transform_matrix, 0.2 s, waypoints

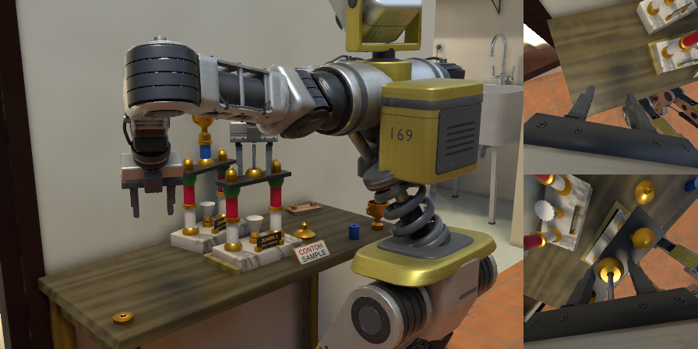R 390 18 215, 0 0 -100, -66 -75 0, 56. L 318 341 206, 37 -20 -91, -48 -88 0, 54. Base. Camera -617 893 532, 72 -65 -24, -67 -74 -1
right matrix: 0.751 -0.660 0.002 0.390 -0.660 -0.751 -0.001 0.018 0.002 -0.001 -1.000 0.215; gripper: 0.056
left matrix: 0.795 -0.479 0.372 0.318 -0.434 -0.878 -0.202 0.341 0.424 -0.001 -0.906 0.206; gripper: 0.054
base: 0.000 0.000 0.000

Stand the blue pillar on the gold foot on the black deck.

right matrix: 0.750 -0.661 0.004 0.400 -0.661 -0.750 0.003 0.006 0.001 -0.005 -1.000 0.235
left matrix: 0.796 -0.479 0.370 0.319 -0.435 -0.878 -0.201 0.341 0.421 0.000 -0.907 0.206
